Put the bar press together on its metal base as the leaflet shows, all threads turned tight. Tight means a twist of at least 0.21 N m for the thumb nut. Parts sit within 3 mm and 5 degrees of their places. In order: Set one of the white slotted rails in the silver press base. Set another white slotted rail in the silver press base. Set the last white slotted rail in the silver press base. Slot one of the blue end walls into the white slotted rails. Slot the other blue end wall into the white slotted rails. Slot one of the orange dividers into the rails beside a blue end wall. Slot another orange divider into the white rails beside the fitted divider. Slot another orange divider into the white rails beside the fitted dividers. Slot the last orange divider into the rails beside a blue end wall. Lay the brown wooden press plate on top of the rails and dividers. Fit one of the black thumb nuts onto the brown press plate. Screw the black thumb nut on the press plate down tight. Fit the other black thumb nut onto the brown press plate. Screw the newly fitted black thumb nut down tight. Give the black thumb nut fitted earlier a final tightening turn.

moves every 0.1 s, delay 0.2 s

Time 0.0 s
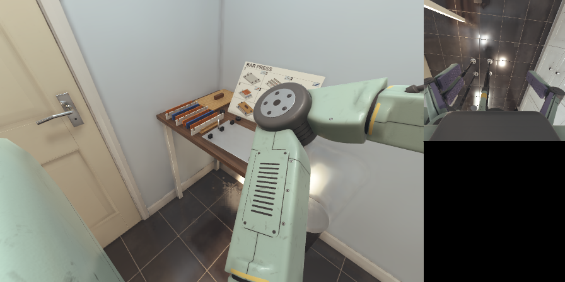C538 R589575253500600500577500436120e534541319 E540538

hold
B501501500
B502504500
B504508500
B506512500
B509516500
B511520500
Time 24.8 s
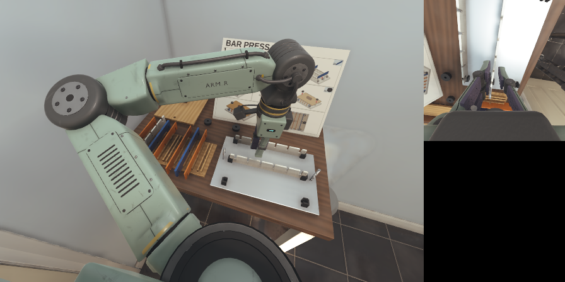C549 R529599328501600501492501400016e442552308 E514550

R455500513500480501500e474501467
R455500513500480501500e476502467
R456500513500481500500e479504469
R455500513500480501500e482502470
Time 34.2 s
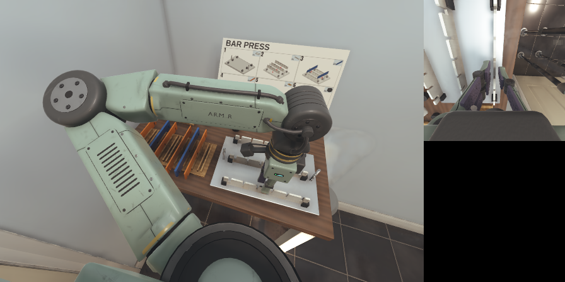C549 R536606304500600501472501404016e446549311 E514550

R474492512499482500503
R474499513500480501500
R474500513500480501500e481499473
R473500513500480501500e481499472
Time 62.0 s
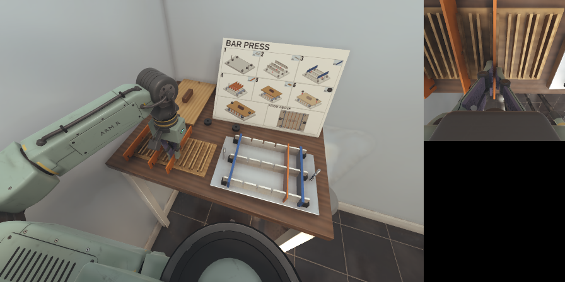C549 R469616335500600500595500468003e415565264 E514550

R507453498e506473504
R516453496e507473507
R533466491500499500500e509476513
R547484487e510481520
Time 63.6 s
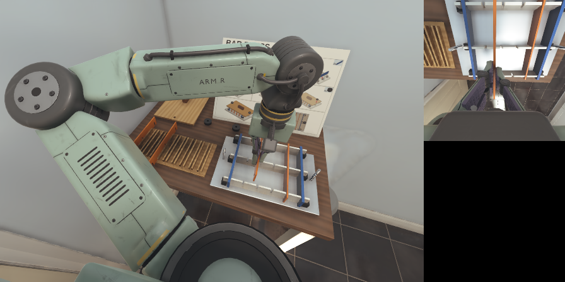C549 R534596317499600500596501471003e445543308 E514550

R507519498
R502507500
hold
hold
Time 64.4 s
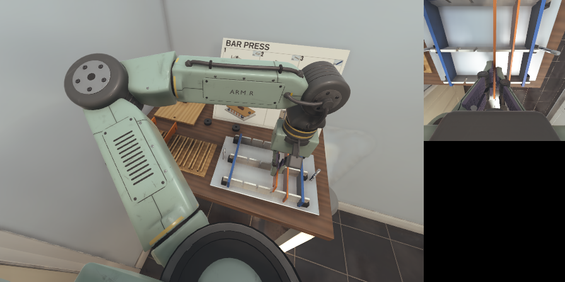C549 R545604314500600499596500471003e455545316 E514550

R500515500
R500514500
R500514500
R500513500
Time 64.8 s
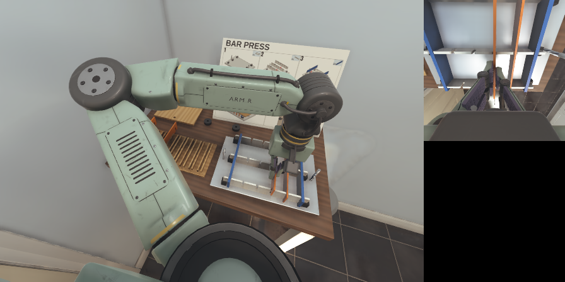C549 R545610314500600499596500471003e455548318 E514550

R500509500
hold
hold
R500501500500500500510
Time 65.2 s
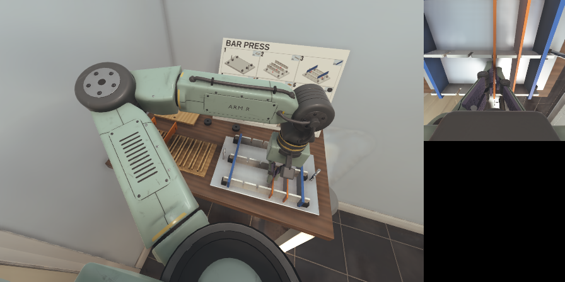C549 R545614314500600500596500472003e455549318 E514550

R500501500500500500509
hold
hold
hold
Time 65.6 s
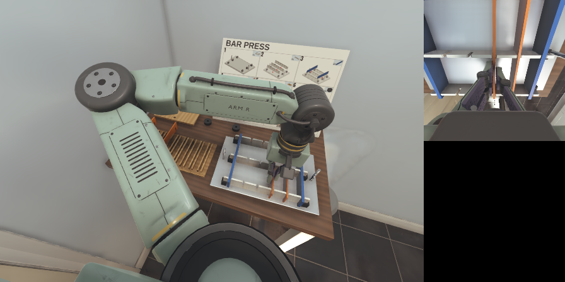C549 R545614314500600500596500472011e455549318 E514550

hold
R500483500e499489495
R497467501
R485461504
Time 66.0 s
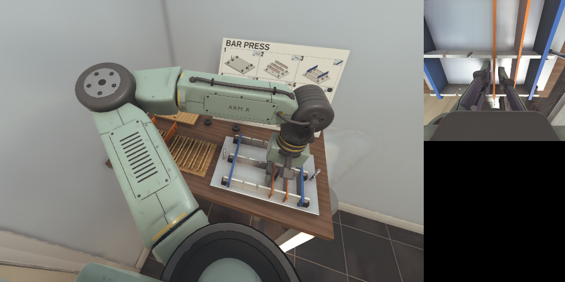C549 R545614314500600500596500472015e455550318 E514550

R470467508
R456481513500500500500
R447493516500501500500e456519465
R443500517e457522461
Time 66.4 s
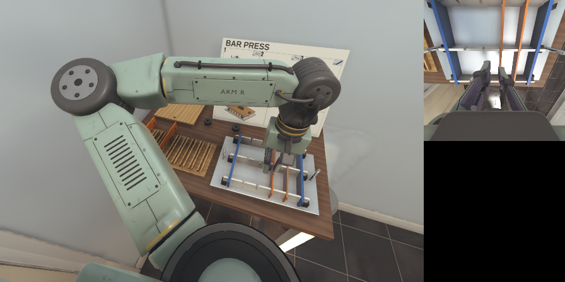C549 R537600316500600500596500471015e444547309 E514550

R444501516e462521460
R444500516e467511455
R443500516500501501500e472502452
R441500517e477495450
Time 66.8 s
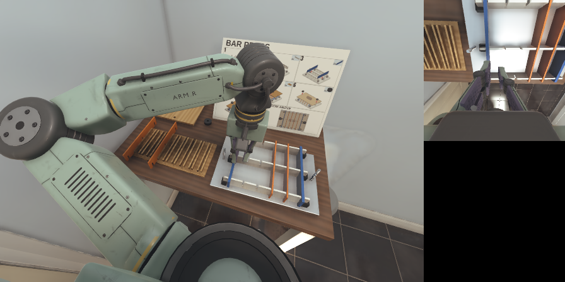C549 R517599322501600500596499471015e431554297 E514550

R442500516e482494453
R444500517e486500461
R444500516500501501500e490498465
R444501516e493495468
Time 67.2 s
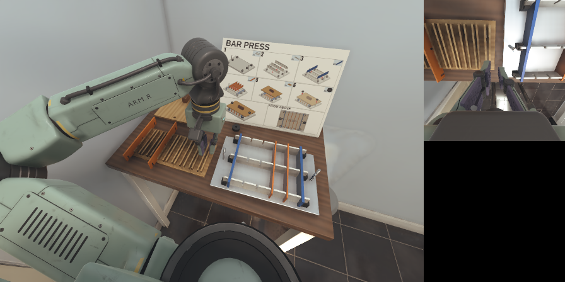C549 R491599330501600500595499470015e420555273 E514550

R443501516e494499473
R444503516e494508481
R448509516e494513486
R465519511501501501500e496514493
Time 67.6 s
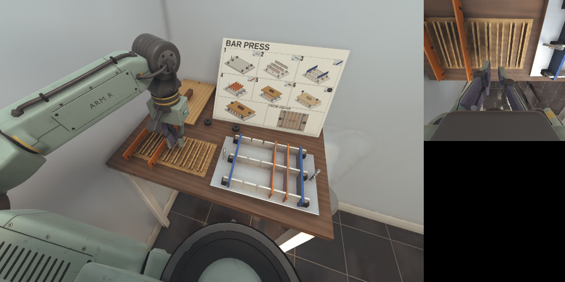C549 R467599336501600499595499469015e417555262 E514550

R481526506e496515495
R494519502
hold
hold
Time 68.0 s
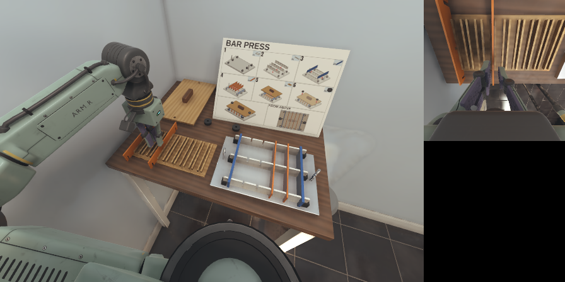C549 R455607340500600500595500468015e416561260 E514550

hold
hold
R501509501
R501517501
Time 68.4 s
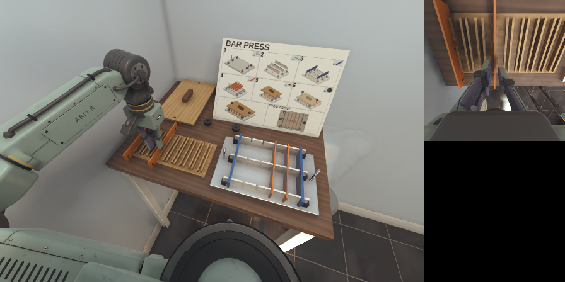C549 R454608340500600500595500468015e415561260 E514550

R501521500
R500518500
R500511499
hold
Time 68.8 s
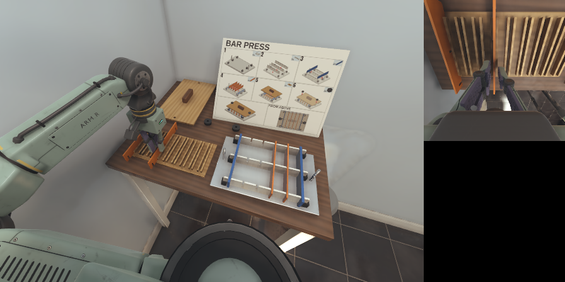C549 R455614340500600500595500468015e415565260 E514550

hold
R500500500500499500485
hold
hold
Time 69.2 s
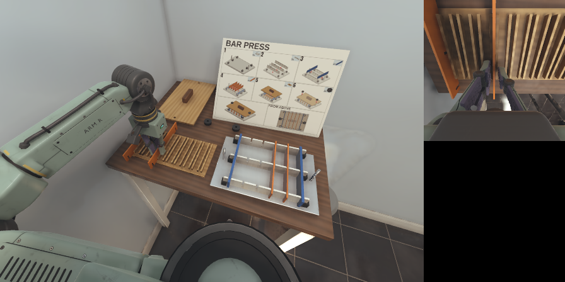C549 R455616340500600500595500468015e415566260 E514550

hold
hold
hold
hold
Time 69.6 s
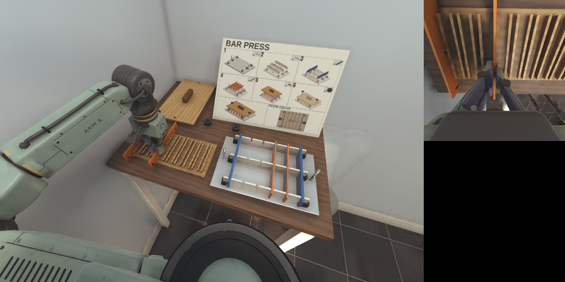C549 R455616340500600500595500469004e415566260 E514550

hold
R500484500e502488500
R500467500e503481500
R504454499e505476503
R512453497e506475505
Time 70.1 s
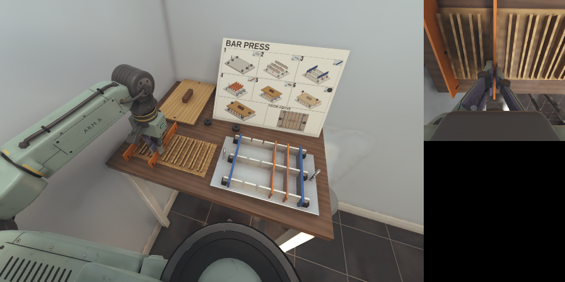C549 R455612340500600500595500469003e415562260 E514550

R528466492e506479508
R543481488e506484511
R551495485e506488514
R553499485e507488517
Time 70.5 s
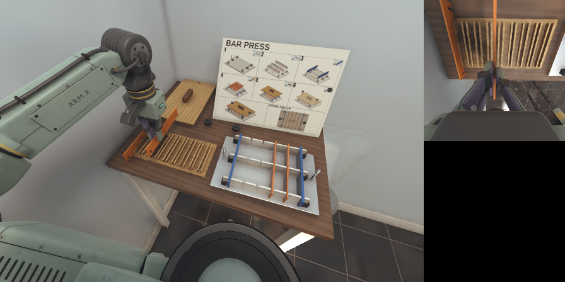C549 R463596338499600501595501469003e418553263 E514550

R554500484499499499500e509487520
R554501485e511485523
R554501485e513484525
R555500485e515484528
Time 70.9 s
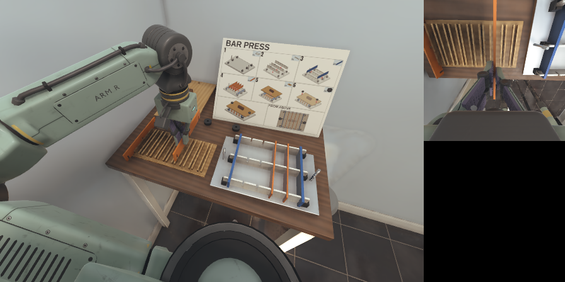C549 R484595332499600500595501470003e422547271 E514550

R555500484e516494536
R553501485500499499500e518500541
R554501485e522504547
R554501485e528503549
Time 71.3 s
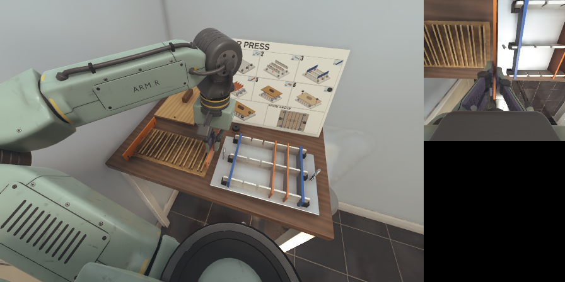C549 R506595325499600500595501470003e429543285 E514550

R552504485e531499544
R550508485e534504545
R535517490500499499500e525511534
R519523495
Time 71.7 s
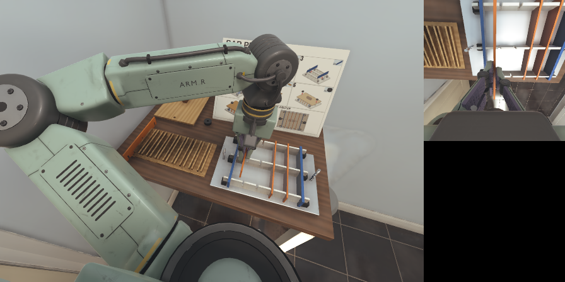C549 R528596319499600500596501471003e442543304 E514550

R506518498
hold
hold
hold
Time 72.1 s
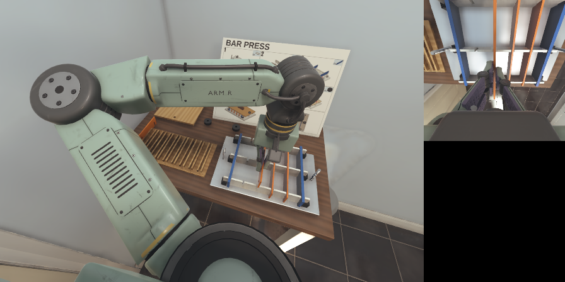C549 R535603317500600500596500471003e445546309 E514550

R500504501
R500507500500500499500
R500511500
R499513500
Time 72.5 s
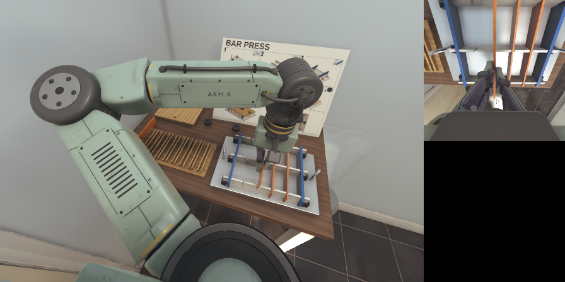C549 R535604317500600500596500471003e445547309 E514550

R500515500
R500514500
R500515500
R500514500
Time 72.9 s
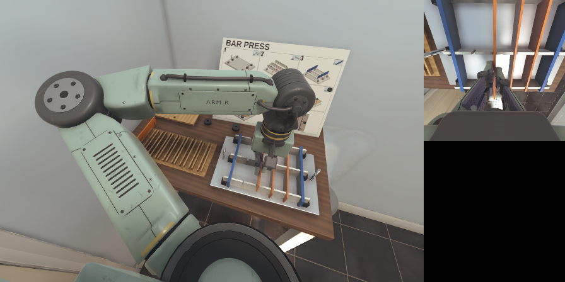C549 R535609317501600500596499472003e445549310 E514550

R500508500
R500503499
hold
hold
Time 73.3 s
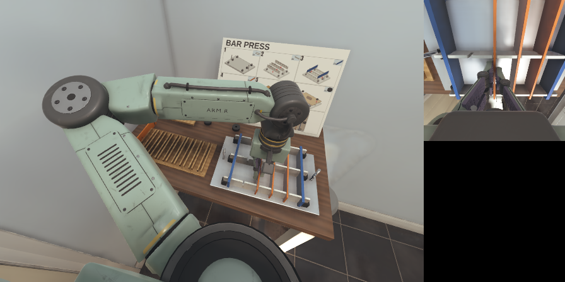C549 R535614317501600500596499471003e445551311 E514550

R500501500500500500510
R500501500500500500509
hold
hold
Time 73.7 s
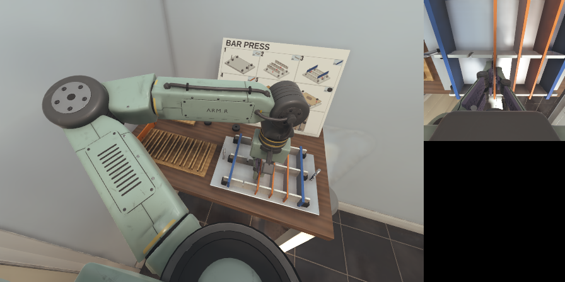C549 R535614317501600500596499471012e445551311 E514550

hold
hold
R500482500e500490496
R497466501e498485492
R485461505e488489483
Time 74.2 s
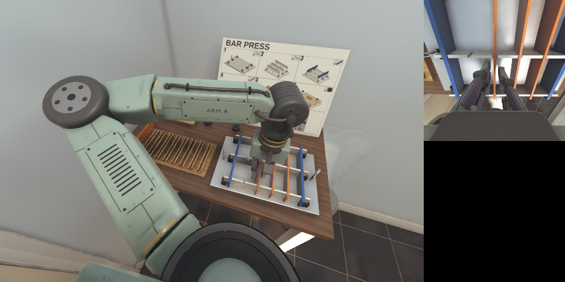C549 R535614317501600500596499471015e444550310 E514550

R470468509e477499475
R456482513500501500500e468511468
R446493516e465519463
R442500517e465524460
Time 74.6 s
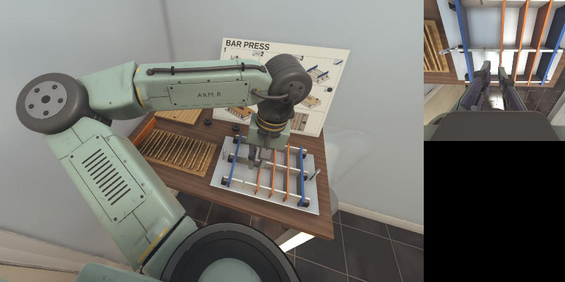C549 R527600319501600500596499471015e436549301 E514550

R443501517e471512456
R443500517e477501454
R443500516500501502500e482498457
R443500517e487493459
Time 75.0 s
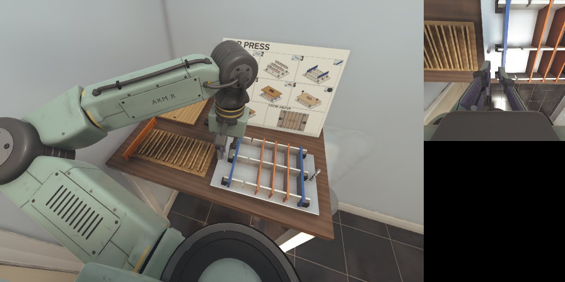C549 R507599326502600500596498470015e426556288 E514550

R443501517e489497463
R442500517e491503470
R443500517e494500474
R444500516e498491477
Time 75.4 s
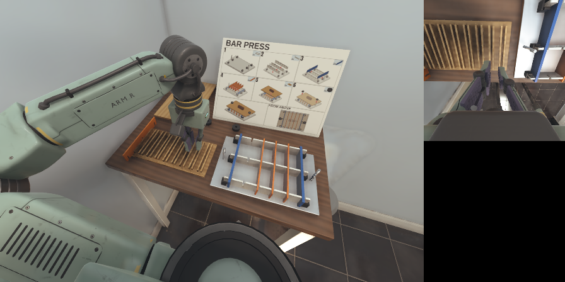C549 R484599332501600500595499470015e419554271 E514550

R442500517500501501500e498496483
R442500517e497504489
R444501517e497507494
R445504516e498507497
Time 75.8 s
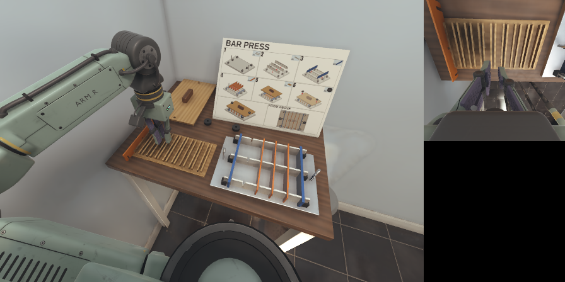C549 R457599340501600499595499469015e417555261 E514550

R448509515e498509500
R463519511e497514500
R481526506e497514500
R494521503
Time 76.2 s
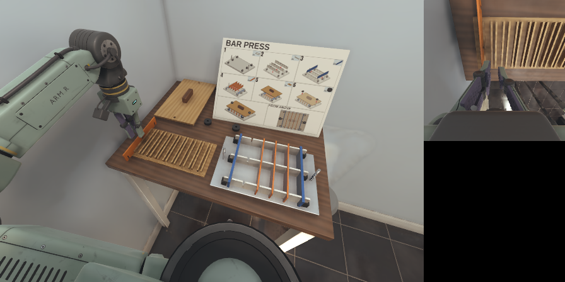C549 R437600346501600499595499469015e416557260 E514550

hold
hold
hold
R500509500
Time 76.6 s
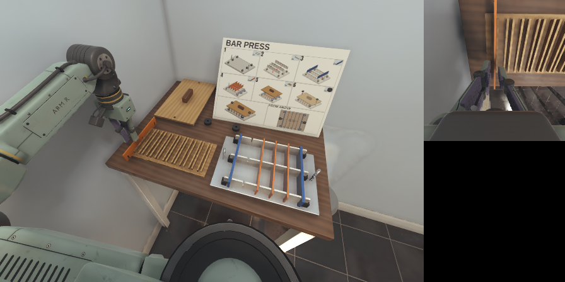C549 R432608348500600500595499469015e416561260 E514550

R500517499
R500521499500501500500
R500517500
R501510500
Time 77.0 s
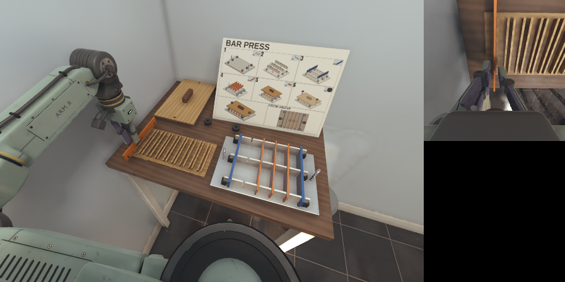C549 R432612347500600500595500469015e415564260 E514550

R500504500
hold
R500500500500500500485
hold
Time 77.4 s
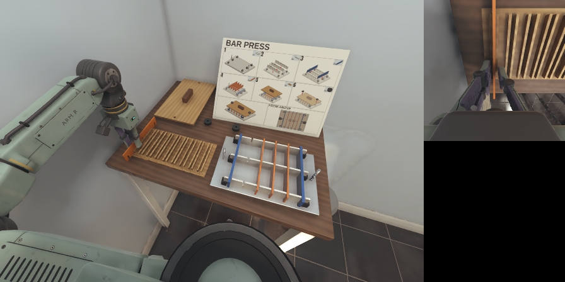C549 R432616347500600500595500468015e415566260 E514550

hold
hold
hold
hold
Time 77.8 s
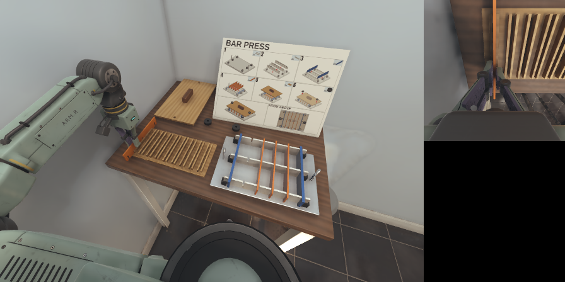C549 R433616347500600500595500468004e415566260 E514550

hold
hold
R500484500e502487501
R501467500
R505453499
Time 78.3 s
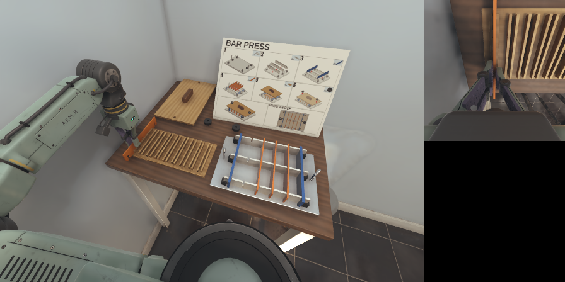C549 R433616347500600500595500468003e415564260 E514550

R513454496
R528466492500499500500e505479500
R543482487e504484499
R552495485e503489500
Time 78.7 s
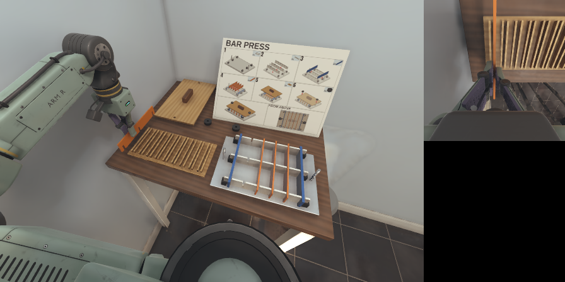C549 R435600347500600500595500468003e416558260 E514550

R554499485
R554500484
R554501484500499499500e504492510
R555501484e506488512
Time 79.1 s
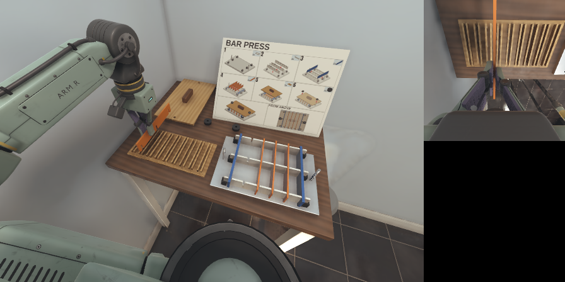C549 R457595340499600500595501469003e418552261 E514550

R554500484e507488516
R554500484e509489520
R555500484e511486523
R554501484499499499500e513487527
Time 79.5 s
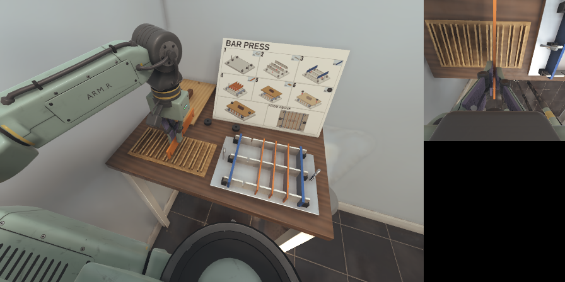C549 R479595333499600500595501470003e421547268 E514550

R554500485e512499536
R555500485e516500540
R555501484e520501544
R554503484500499499500e523501545
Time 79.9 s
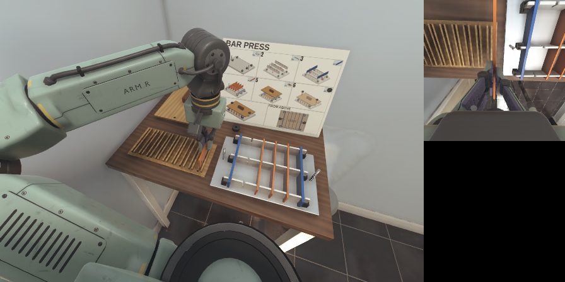C549 R502595327499600500596501470003e427543281 E514550

R550508485e525508547
R536518490e519517539
R519524495e510518524
R507518498
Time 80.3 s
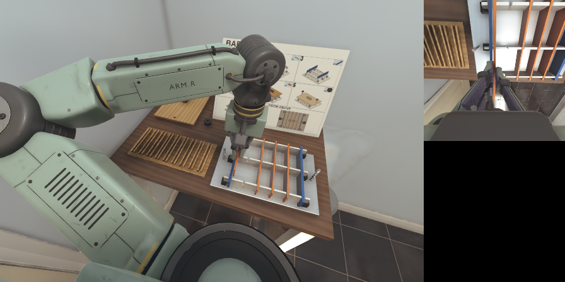C549 R523598321499600500596501471003e437546299 E514550

hold
hold
hold
R500503500
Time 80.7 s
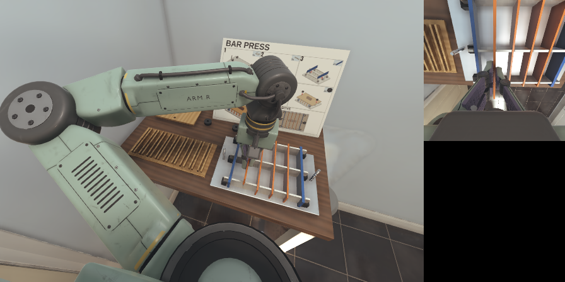C549 R526604320500600500596500471003e437549302 E514550

R500507500500500501500
R500511500
R500513500
R500515499
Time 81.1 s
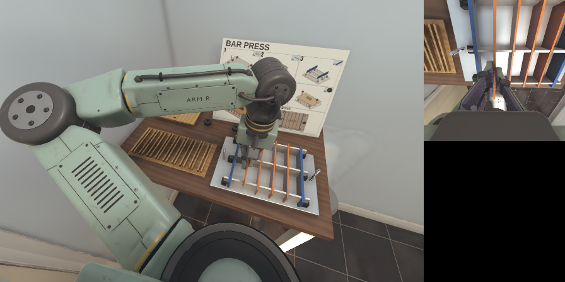C549 R526605320500600500596500471003e437549303 E514550

R500515499
R500514500
R500513500
R500508500
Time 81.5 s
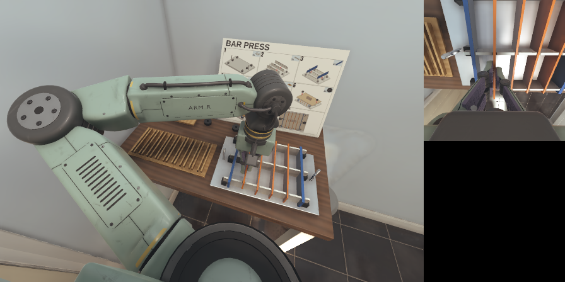C549 R526612320499600500596500471003e437552303 E514550

R500503500
hold
hold
R500501500500500500510
R500501500500500500509
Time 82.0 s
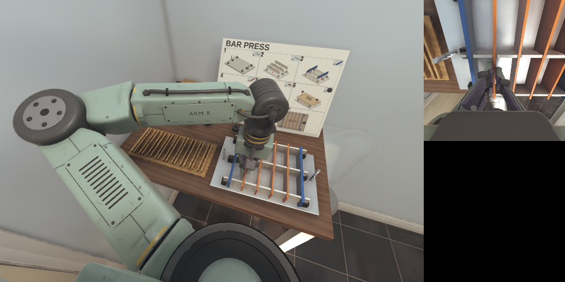C549 R526614320500600500596500471003e437553304 E514550

hold
hold
hold
hold
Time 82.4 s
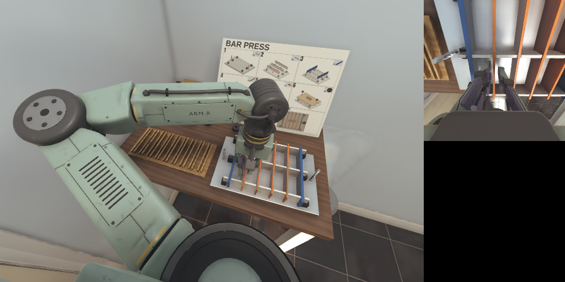C549 R526615320500600500596500471015e437553304 E514550

R500484500
R499468502500500500521e501485494
R493462512e499485491
R487467525
R479480538
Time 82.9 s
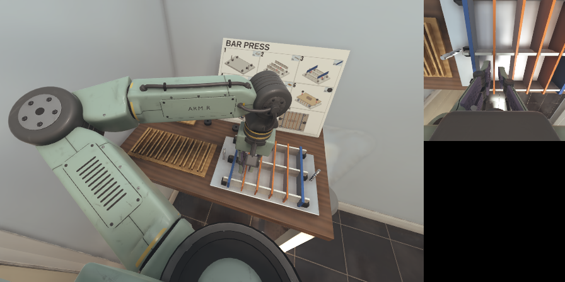C549 R525606320500600500596500471019e437549302 E514550

R475492545
R473500548
R473501549e498507501
R473501550501501500500e500504502
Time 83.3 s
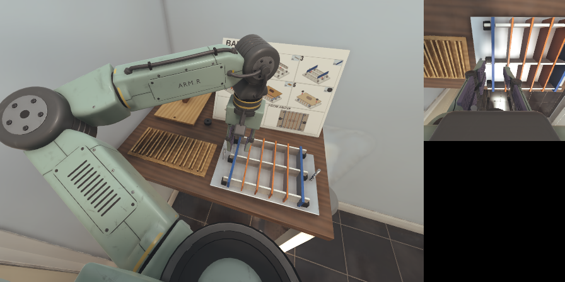C549 R518599334500600499596500471036e435551300 E514550

R472500551
R472500550
R473500550
R474500550501501501500
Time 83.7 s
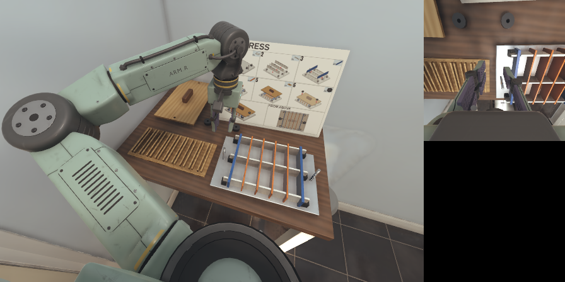C549 R507599354501600499595499470036e435554302 E514550

R473501549e512501514
R472501550e514500515
R473500550e516500516
R473500550e519502519
